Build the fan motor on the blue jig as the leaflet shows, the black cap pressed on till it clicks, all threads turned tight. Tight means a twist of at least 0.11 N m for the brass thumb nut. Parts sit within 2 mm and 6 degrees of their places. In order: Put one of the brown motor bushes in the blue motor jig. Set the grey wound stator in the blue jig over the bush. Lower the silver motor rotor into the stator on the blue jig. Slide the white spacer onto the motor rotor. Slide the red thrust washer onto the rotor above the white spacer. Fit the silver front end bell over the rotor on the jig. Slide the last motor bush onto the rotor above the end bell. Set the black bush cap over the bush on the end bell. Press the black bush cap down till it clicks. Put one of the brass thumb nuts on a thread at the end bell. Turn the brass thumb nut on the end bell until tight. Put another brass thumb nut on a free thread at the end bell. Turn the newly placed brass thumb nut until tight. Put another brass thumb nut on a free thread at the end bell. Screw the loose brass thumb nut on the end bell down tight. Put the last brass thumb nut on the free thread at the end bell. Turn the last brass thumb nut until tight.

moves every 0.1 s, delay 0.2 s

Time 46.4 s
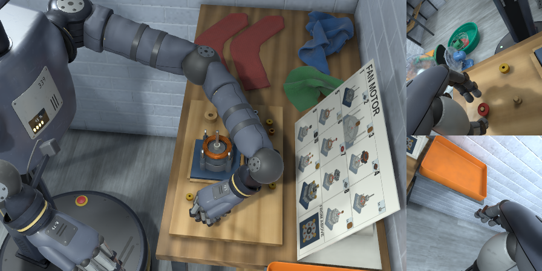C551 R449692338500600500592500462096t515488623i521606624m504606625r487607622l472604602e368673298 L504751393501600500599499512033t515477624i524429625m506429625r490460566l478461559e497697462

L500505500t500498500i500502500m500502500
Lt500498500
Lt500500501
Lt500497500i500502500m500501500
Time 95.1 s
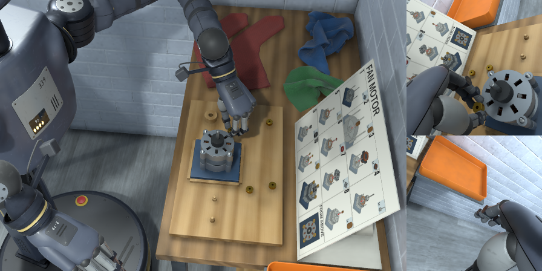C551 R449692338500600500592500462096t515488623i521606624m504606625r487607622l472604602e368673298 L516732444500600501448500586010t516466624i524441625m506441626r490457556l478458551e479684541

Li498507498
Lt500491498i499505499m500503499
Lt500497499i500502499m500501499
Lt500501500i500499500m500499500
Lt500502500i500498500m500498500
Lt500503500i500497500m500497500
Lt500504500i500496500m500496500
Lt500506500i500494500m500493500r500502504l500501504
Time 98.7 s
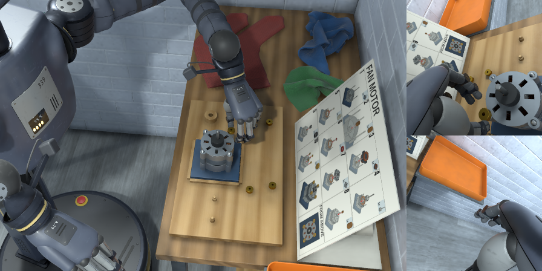C551 R449692338500600500592500462096t515488623i521606624m504606625r487607622l472604602e368673298 L521732441500600501454499589032t513480625i523433625m507433625r490459566l478461560e483685537

L497500491t501495499e505500494
L494499493t504495500
L491500495t506496500
L489500497t508498501
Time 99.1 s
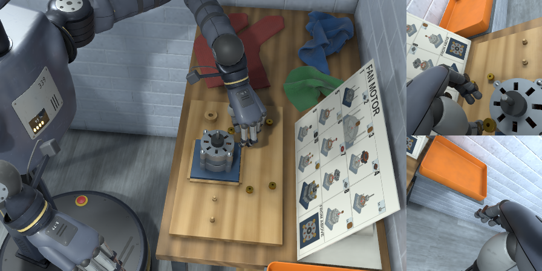C551 R449692338500600500592500462096t515488623i521606624m504606625r487607622l472604602e368673298 L521732437500600501454500589027t508475624i523433625m507433625r490459566l478461560e485685534

L488501501t509501501
L489501505t509504501
L494501509t507507501
L498501511t503508502
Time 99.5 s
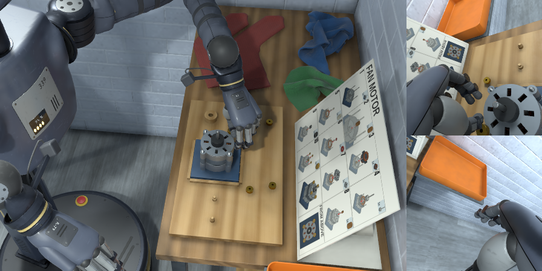C551 R449692337500600500592500461096t515488623i521606624m504606625r487607622l472604602e368673298 L517732436500600501455500589019t514467623i523433625m507433625r490459566l478461560e484685535

L503501510t499508502
L506501509t497507501
L509500507t494506501
L511500504t493504500
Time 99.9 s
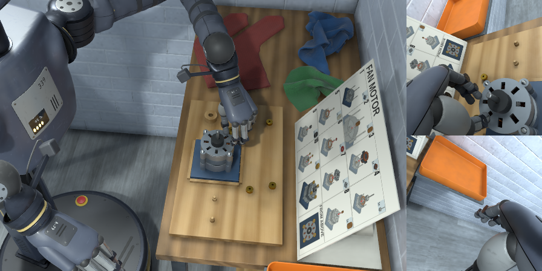C551 R448692338500600500592500462096t515488623i521606624m504606625r487607622l472604602e368673298 L517732440500600500455500589025t523473625i523433625m507433625r490459566l478461560e482684538

L512500500t492500500
L510500495t491496499
L506500491t493492499
L503500490t496490498
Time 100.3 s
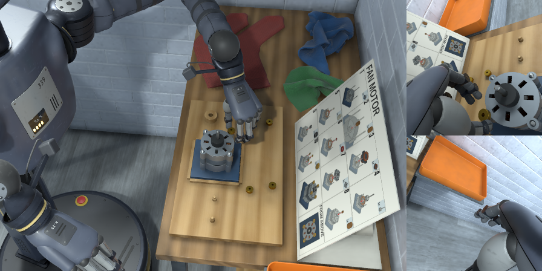C551 R448692338500600500592500462096t515488623i521606624m504606625r487607622l472604602e368673298 L520732441500600501454499589035t519482626i523433625m507433625r490459566l478461560e482685538

L498499490t500490498
L494499492t503491499
L491499495t504495500
L489500497t506498500
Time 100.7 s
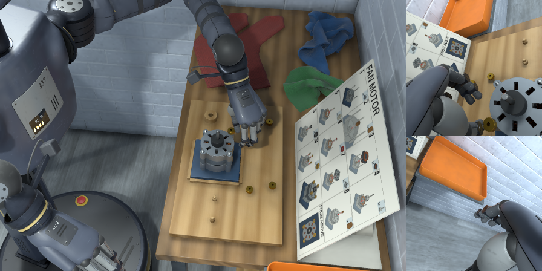C551 R449692338500600500592500462096t515488623i521606624m504606625r487607622l472604602e368673298 L521732437500600501454499589025t509473623i523433625m507433625r490459566l478461560e485685534

L489500501t508501501
L490500504t508504501
L494500508t505506502
L499500511t502508502
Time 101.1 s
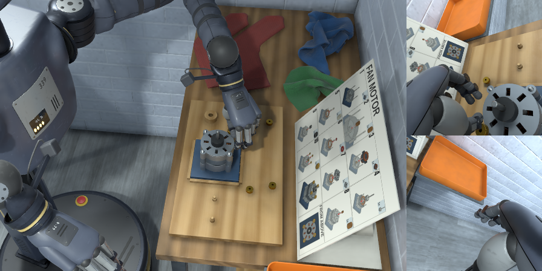C551 R449692337500600500592500461096t515488623i521606624m504606625r487607622l472604602e368673298 L517732436500600501455500589019t514466623i523433625m507433625r490459566l478461560e484685535

L504500510t500507502
L507501509t497509502
L510501507t494508501
L512501504t492506501
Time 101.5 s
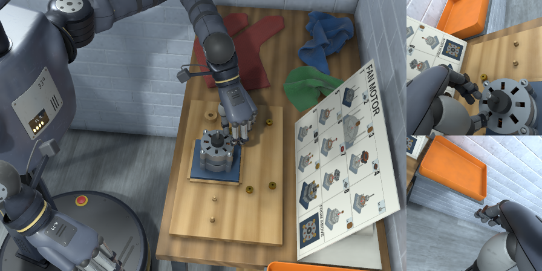C551 R448692337500600500592500461096t515488623i521606624m504606625r487607622l472604602e368673298 L516732439500600500455500589022t522469624i523433625m507433625r490459566l478461560e483685537

L512500500t491501500
L511500496t490496499
L507499492t493493498
L502499490t496492498
